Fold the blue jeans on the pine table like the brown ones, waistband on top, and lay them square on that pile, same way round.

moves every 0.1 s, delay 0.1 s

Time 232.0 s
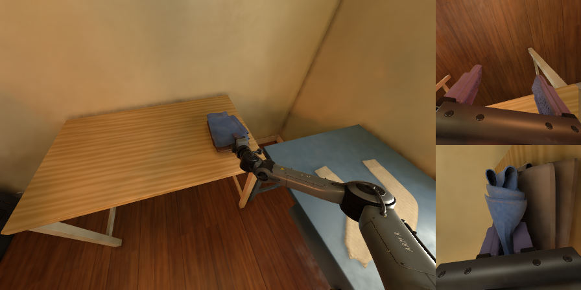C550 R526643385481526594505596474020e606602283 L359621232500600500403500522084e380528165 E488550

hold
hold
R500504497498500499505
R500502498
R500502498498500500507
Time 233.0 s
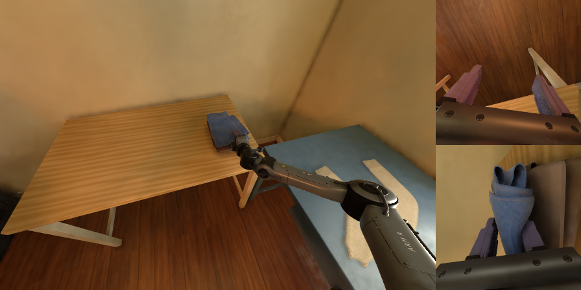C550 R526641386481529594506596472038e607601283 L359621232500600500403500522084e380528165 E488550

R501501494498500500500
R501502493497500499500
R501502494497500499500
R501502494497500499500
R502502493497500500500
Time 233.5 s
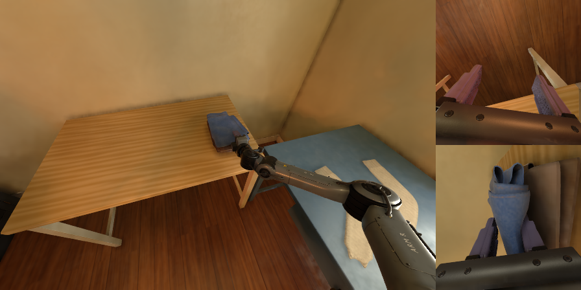C550 R526642384481532593506595469038e609601283 L359621232500600500403500522084e380528165 E488550

R502502493497500500500
R501502493497500499500
R501502493497500499500
R501502493
R501502495498500500500
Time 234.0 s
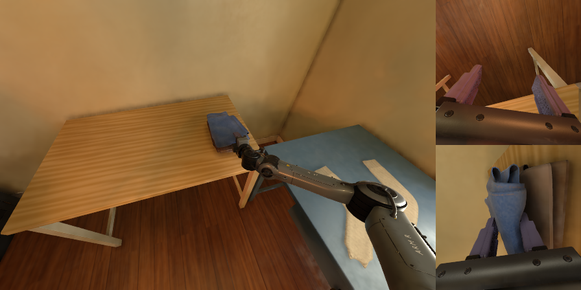C550 R527642381482536591507593465038e610601282 L359621232500600500403500522084e380528165 E488550

hold
hold
R501501496498500499500
R501501493497500499503
R501501492497500500500
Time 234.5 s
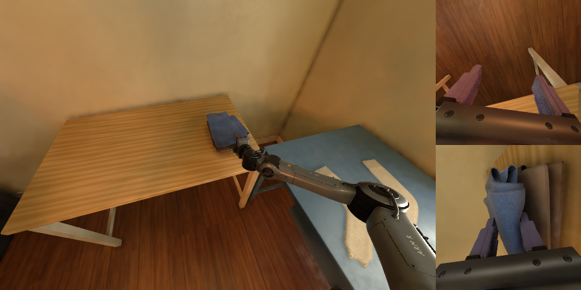C550 R527642380482538591508592463038e611600281 L359621232500600500403500522084e380528165 E488550

R501501492497500499504
R501502492496500499500
R502502492496500500500e504496499
R502502492497500499500
R502501492497500499503
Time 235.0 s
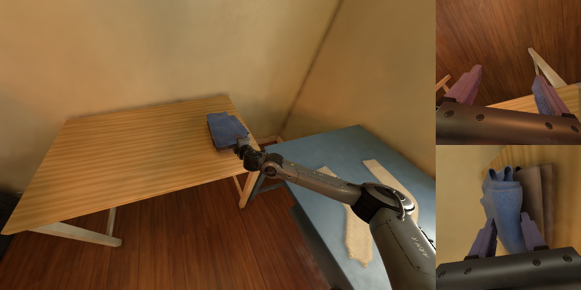C550 R528642376482543589508590458041e613599281 L359621232500600500403500522084e380528165 E488550

R501501492496500499500
R501501491496500499504
R501500490496500500500
R502497490497500500503
R503497488497500499500
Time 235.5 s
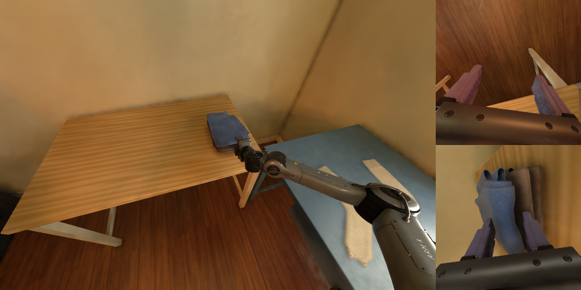C550 R529642372483548586509587452050e615599279 L359621232500600500403500522084e380528165 E488550

R503495487497500499511
R503487488497500500500
R502479489498500500512
R502476489498500500500
R502475489498500500511
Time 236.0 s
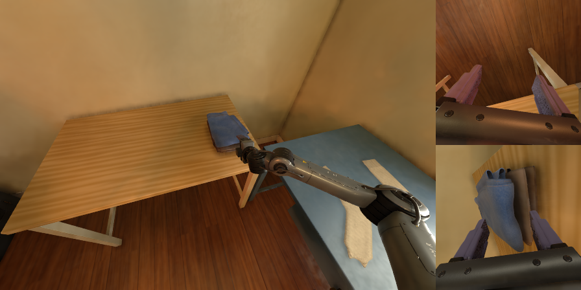C550 R530635365483552583510585449073e618598278 L359621232500600500403500522084e380528165 E488550

R502475489
R503477490499500499500
R502486494
hold
hold
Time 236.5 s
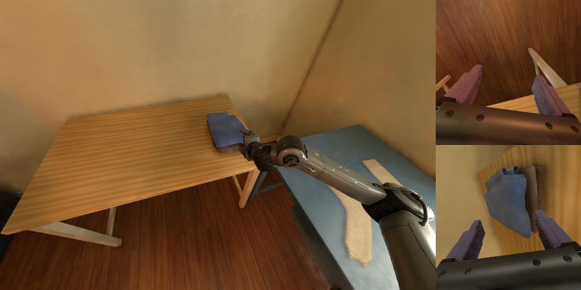C550 R531624360483554582511584447084e617597279 L359621232500600500403500522084e380528165 E488550

hold
R500500500
hold
R501498497499500500500e501495502
R503495491
R505491484499500500500
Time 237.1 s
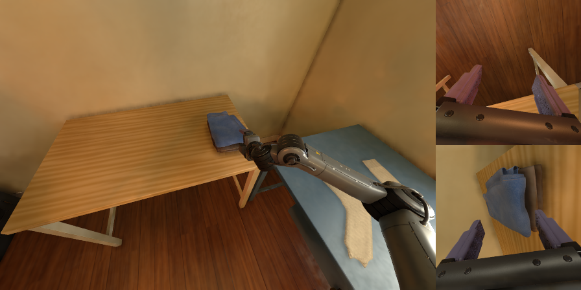C550 R532623358483555582511584446084e618595279 L359621232500600500403500522084e380528165 E488550

R507488477499500500500
R508486474498500499500
R507486474e501485504
R507485474498500500500e503474504
R508485474e506467504
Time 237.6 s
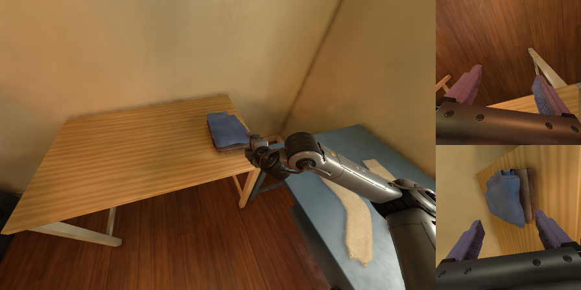C550 R536615344483557581512582444084e620588280 L359621232500600500403500522084e380528165 E488550

R507487477498500500500e505464503
R505491483498500499500e502467501
R503495490498501499500e500476502
R501499496e499488501
hold
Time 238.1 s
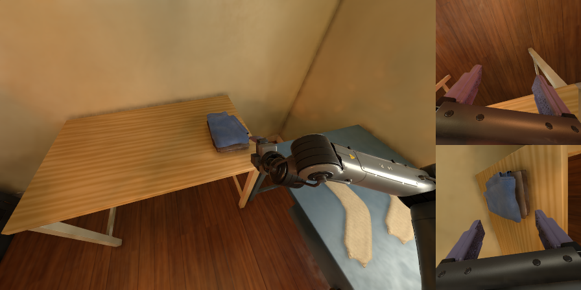C550 R538611337484559579512581442084e622575280 L359621232500600500403500522084e380528165 E488550

hold
hold
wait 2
R500500499
R499500499
hold
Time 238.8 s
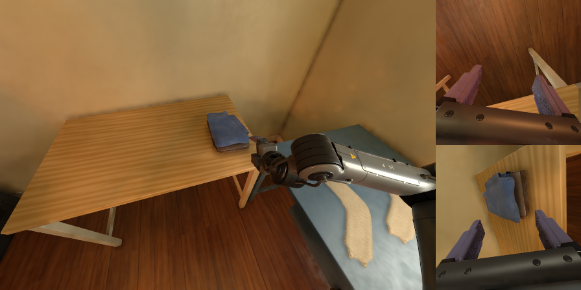C550 R538611336484559579512581442084e622574281 L359621232500600500403500522084e380528165 E488550

hold
hold
hold
hold
hold
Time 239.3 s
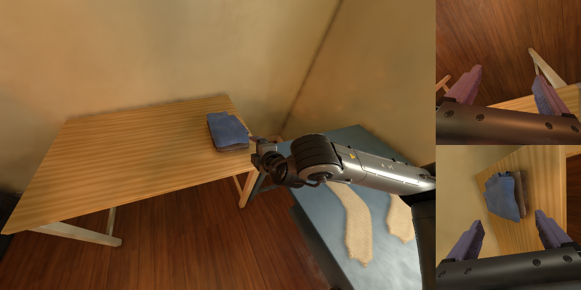C550 R538611336484559579512581442084e622574281 L359621232500600500403500522084e380528165 E488550

hold
hold
hold
hold
hold
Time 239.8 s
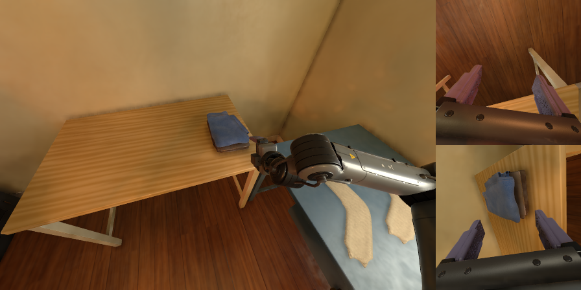C550 R538611336484559579512581442084e622574281 L359621232500600500403500522084e380528165 E488550

done
